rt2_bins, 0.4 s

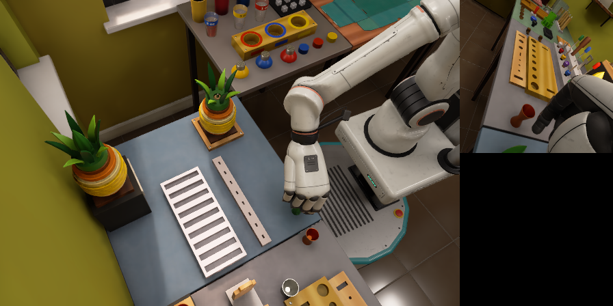R 445 92 111, 4 4 -100, 25 97 5, 27, tips 22 33 177, 22 101 178, 9 62 105, -14 57 94, -30 55 85. Base. Camera 793 313 982, -22 -43 -88, -92 39 4

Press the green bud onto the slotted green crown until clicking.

0 127 131 101 130 128 128 219 128 131 128 128 123 127 128 128 128 128 128 128 128 128 128 128 128 128
